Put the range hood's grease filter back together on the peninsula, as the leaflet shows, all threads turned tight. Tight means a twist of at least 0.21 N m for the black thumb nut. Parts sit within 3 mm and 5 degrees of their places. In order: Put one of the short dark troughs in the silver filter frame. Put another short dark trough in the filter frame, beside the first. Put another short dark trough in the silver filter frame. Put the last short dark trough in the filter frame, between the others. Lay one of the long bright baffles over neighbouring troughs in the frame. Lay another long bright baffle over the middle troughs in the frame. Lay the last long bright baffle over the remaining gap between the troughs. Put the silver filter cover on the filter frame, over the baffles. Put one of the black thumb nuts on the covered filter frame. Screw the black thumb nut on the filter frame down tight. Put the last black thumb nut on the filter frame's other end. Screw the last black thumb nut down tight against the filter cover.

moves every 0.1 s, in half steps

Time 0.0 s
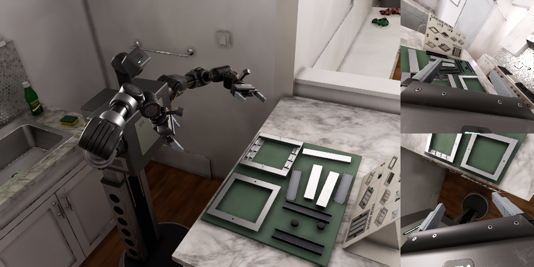C537 R463713527536590525514522403110e420649449 L546727607546507411417467455110e476747712

hold
B500500503
B500500509
B500500519
B500500529
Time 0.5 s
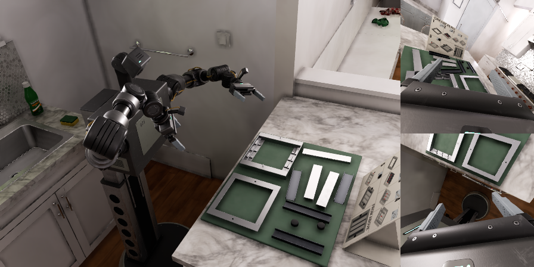C537 R465713529535590527517522404110e424649449 L545727612549507413419467452110e472747714

L499500504 B500500538
B500500547
B500500555
R499500502 L499500502 B500500562
B500500567
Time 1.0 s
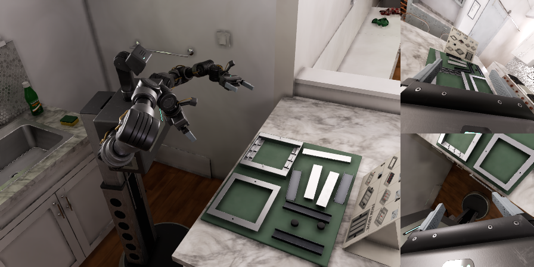C537 R473714543529590533535522409110e446649456 L535727639565507424430467437110e447747725

B500500573
L499500502 B500500578
B500500581
B500500583
R500500500 B500500585
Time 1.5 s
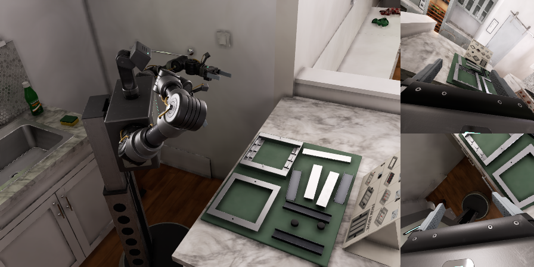C537 R480714566518590540560522423110e479649474 L512727676584507446451466420110e403747732

B500500583
B500500582
B500500581
B500500579
B500500573
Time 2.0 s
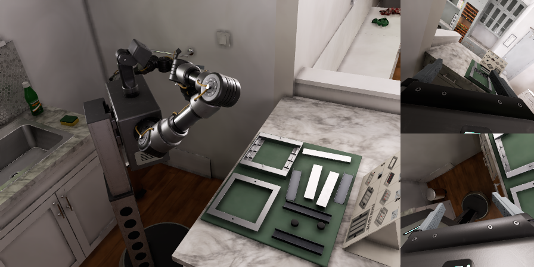C537 R480714590506590543580522444110e506649502 L479727704596507473476466409110e358747726

B500500568
B500500561
B500500554
B500500546
L503498499 B500500537
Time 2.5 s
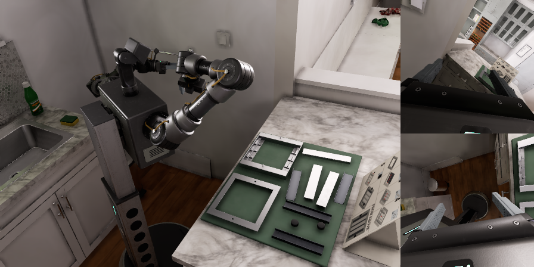C537 R476714606497590543589522461110e520649526 L452727718599507492495466406110e327747714

B500500528
L503500499 B500500519
R501500496 B500500509
L503500497 B506500503
B519500500
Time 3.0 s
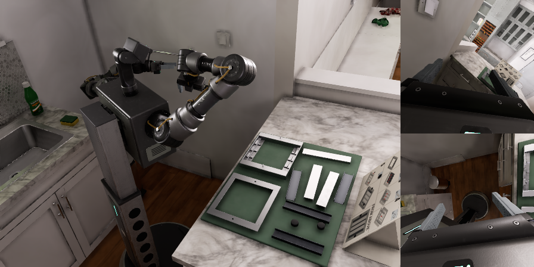C537 R475713609495590544591522465110e524649534 L446727720600507497500467406110e320747710

B535500499
B547500499
B554500500
B555500500
B548500500
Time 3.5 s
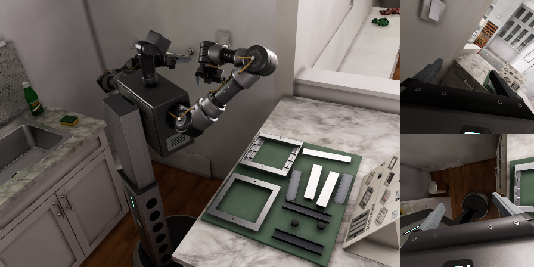C537 R498714625495590543591522465110e543649548 L468728736600507497500466406110e339747724

R494496493 B536500500
B520500500
B507500499
B500500494
R493498495 B499500488
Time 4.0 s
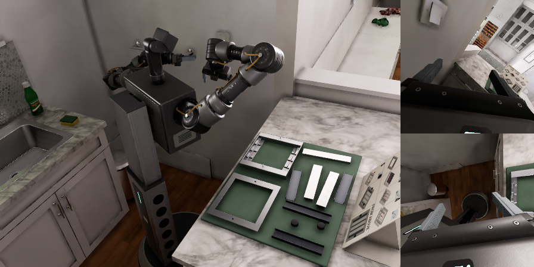C537 R503713628496590543591522464110e551649553 L474727739600507496499467406110e348747730

B500500480
B500500474
B500500467
R501500498 L503498499 B500500461
B500500455
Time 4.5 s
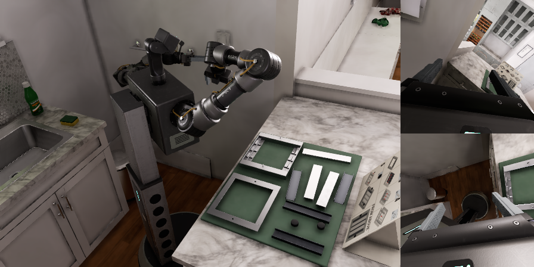C537 R506713620500590544586522454110e545649541 L491727733599507485488466407110e362747738

B500500450
R501500498 L503500499 B500500444
B500500438
B500500434
B500500430
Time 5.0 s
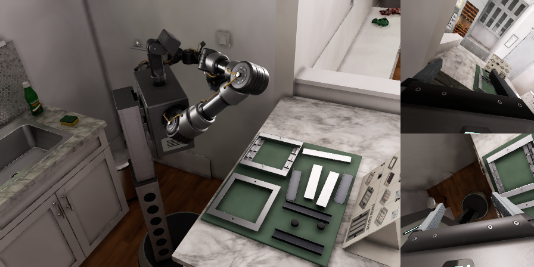C537 R509713602510590542574522437110e531649518 L519727716593507464468466411110e392746749

B500500427
B500500423
R501500498 L501500498 B500500419
B500500417
B500500414
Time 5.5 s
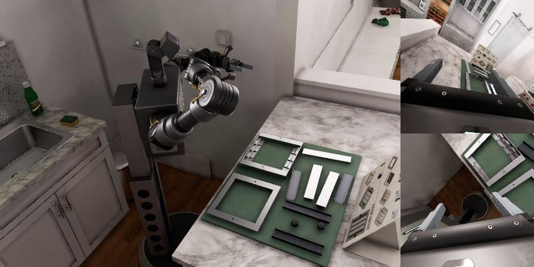C537 R506713579522590538553522418110e504649492 L548727685579507439444466424110e436746753

B500500413
B500500412
B500500411
B500500411
B500500411
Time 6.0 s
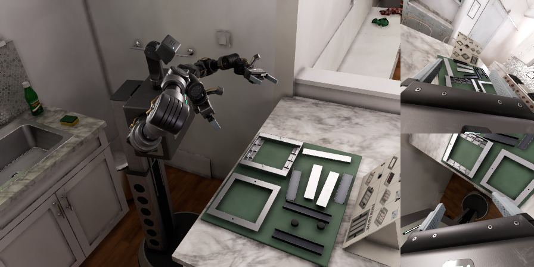C537 R496713555532590529524522405110e466649473 L570727643555507417423466446110e484746742

B500500413
B500500414
B500500416
B500500420
B500500423
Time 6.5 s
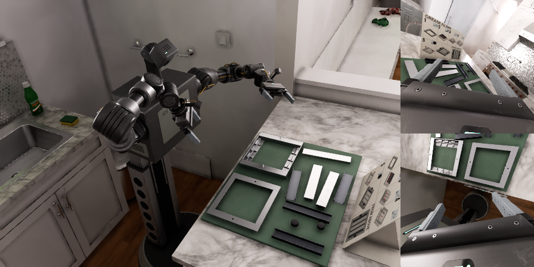C537 R479713536540590518495522403110e426649467 L576727598528507404410467471110e525746718

B500500426
B500500430
B500500435
L499500502 B500500440
B500500444
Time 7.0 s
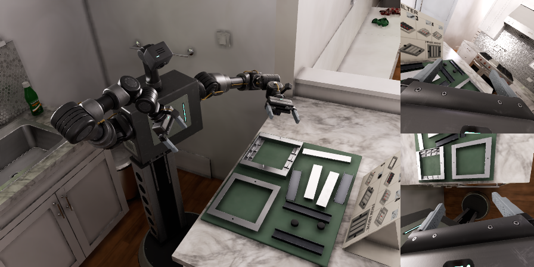C537 R463713525543590508471522407110e393649472 L572727562504507400406467494110e552746690

R501500503 B500500450
B500500456
B500500462
L501500503 B500500468
B500500474
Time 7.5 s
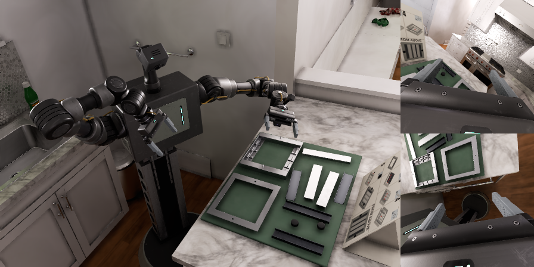C537 R452714521544590502458522412110e374649479 L565727542489507401406467508110e565746670

B500500481
B500500488
R502500501 L501500503 B500500494
hold
hold
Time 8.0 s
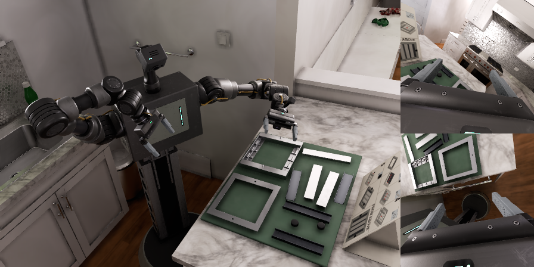C537 R450714521544590500455522413110e370649481 L563727538486507401406467511110e567747664

hold
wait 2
R500494500 L500494500
R500484500e500484500 L500484500e500484500
R500470500e500468500 L500470500e500470500
R498458499e500458500 L498458499e500458500
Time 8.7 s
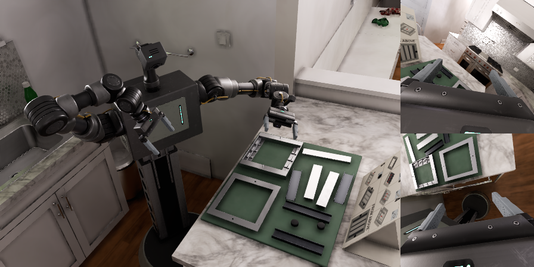C537 R450710521544590500455522413110e370646481 L563724538486507401406467511110e567744664

R497448501e497454501 L497448501e503452499
R499444502e497452503 L499444502e504448499
R500448500e499454502 L500448500e503450499
R500456500e500456500 L500454500e500454500
R500458500e500456500 L500456500e500458500
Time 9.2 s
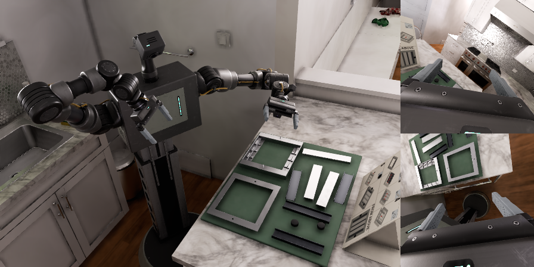C537 R450697521544590500455522413110e369635482 L563711538486507401406466511110e568731664

R500460500e500456500 L500460500e498460499
R500456500e500456500 L500456500e500456500
R500456500e500456500 L500456500e500456500
R500456500e500456500 L500456500e500456500
R500458500e501458498 L500458500e500458500
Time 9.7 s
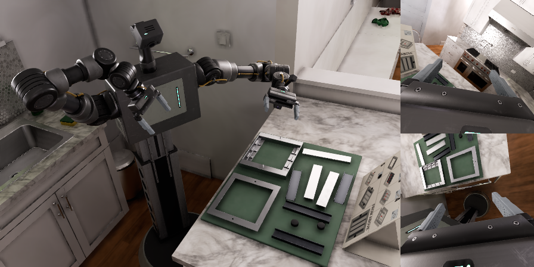C537 R450687521544590500455522413110e369624482 L563700538486507401406466511110e568720664

R500458500e501458498 L500458500e500458500
R500458500e500458500 L500458500e500458500
R500460500e500458500 L498460499e498460499
R500466500e503460497 L498466499e496464501
R498482499e506472496 L500482500e495478502
